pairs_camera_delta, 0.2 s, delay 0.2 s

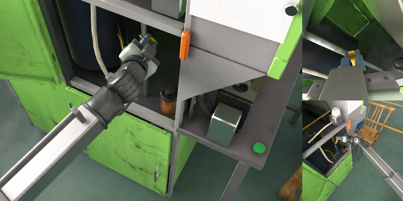R -5 -168 977, 26 -61 75, 70 65 29, 16. Camera 1805, 0 -57 -82

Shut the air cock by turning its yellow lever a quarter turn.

position x=+12 y=+14 z=+9 rotation rx=+9.3 ry=-14.3 rz=+10.1 grip=-16
